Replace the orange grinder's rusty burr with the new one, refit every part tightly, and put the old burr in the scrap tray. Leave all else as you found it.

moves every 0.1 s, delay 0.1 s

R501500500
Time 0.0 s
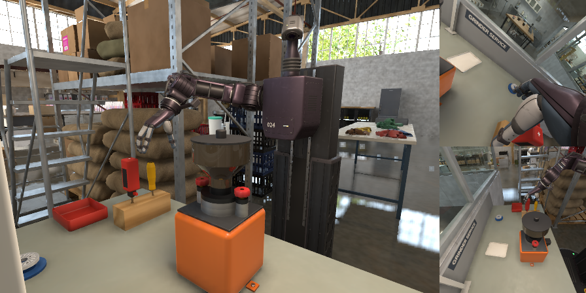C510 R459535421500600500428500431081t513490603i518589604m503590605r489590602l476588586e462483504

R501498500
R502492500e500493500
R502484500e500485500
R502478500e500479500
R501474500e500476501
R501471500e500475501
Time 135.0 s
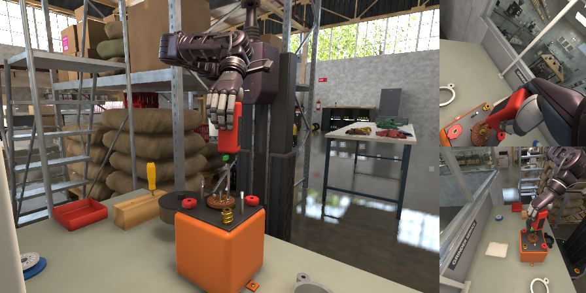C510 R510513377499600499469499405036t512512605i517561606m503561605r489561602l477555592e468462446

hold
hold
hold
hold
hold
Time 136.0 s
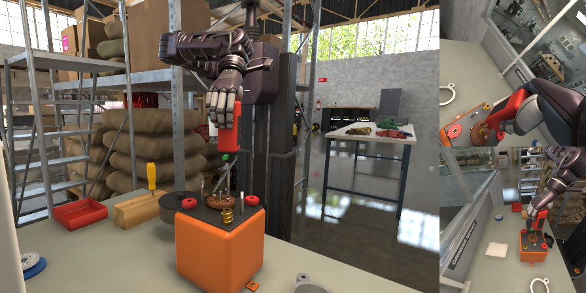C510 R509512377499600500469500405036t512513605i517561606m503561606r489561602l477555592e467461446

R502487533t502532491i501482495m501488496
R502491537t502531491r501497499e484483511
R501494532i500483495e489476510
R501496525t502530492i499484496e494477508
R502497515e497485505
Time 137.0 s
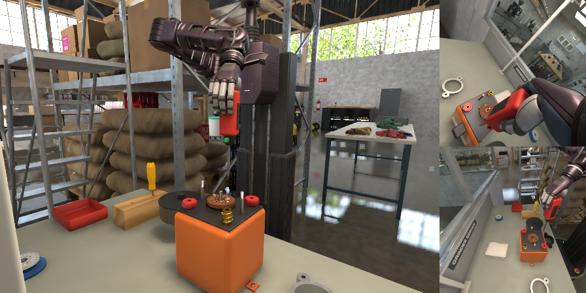C510 R510506395499600500469500405036t512512605i519561606m504561606r489561602l477555592e460449452

hold
R486499508500501500500e491488509
R471498516500503500500e482475520
R460497523500505500500t503531491r500498500e476475527
R455497526500506500500e470485531
R454498525500506500500e471487533
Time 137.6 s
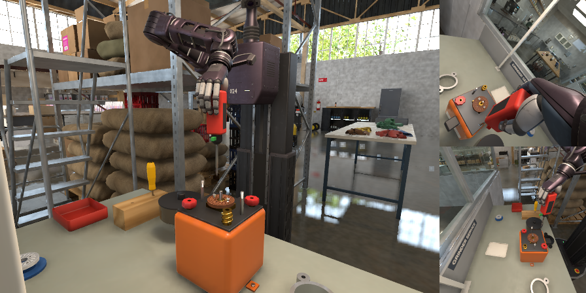C510 R499506401500600500466500406036t513512605i519561606m504561606r489561602l477555592e453442459

R453498525501506500500t503532491i499483495r500497500e473485536
R454497525501506500500e474490538
R455497525500505500500e474497539
R455498525500505501500r500496499e474502541
R454498525500506501500t502534490i499482495e475507543
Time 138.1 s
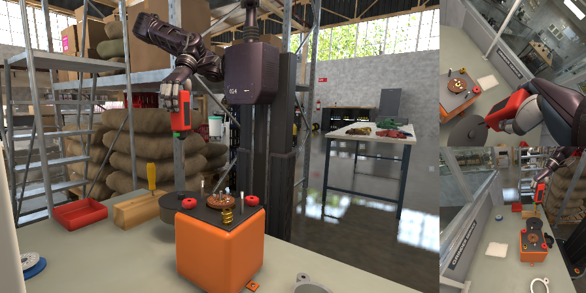C510 R474506414500600500456500410036t514512605i519561606m504561606r489561603l477555592e438437479

R455498524501506501500
R455498524501505500500
R455498524500505500500
R455499524500506501500
R457505523500506501500e492510539
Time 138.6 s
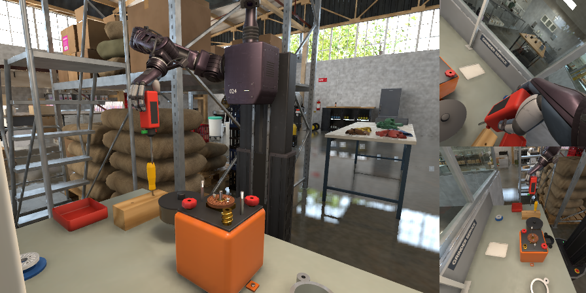C510 R449505427500600500447500415036t514512605i519561606m504561606r489560603l477555592e426442503

R461515522500505500500e494513533
R472530516500504500500e494519520
R483542509
R493549503t501533490r501497499e494534499
R499550501
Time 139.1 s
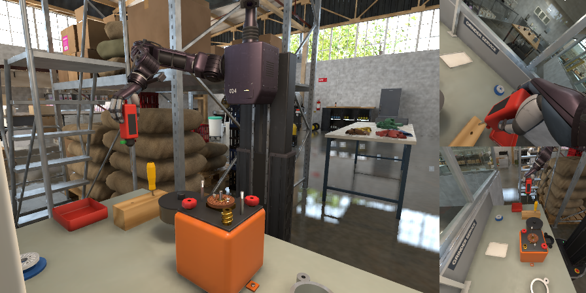C510 R430517437500600500441500419036t514513605i519561606m504561606r489560603l477555592e423451516

R502542501
R503530500
R502515500
R502504500
hold
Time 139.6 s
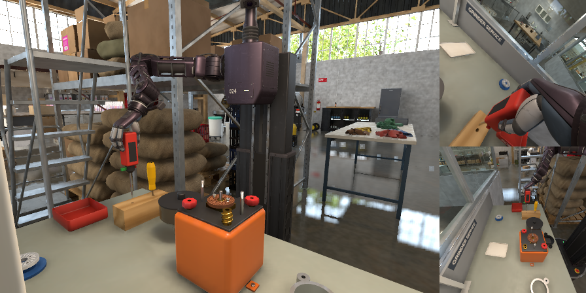C510 R430537437500600500441500420036t513512605i519561606m504561606r489560602l477555592e421464513

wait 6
R502498500
hold
hold
hold
R500505504
R499512507
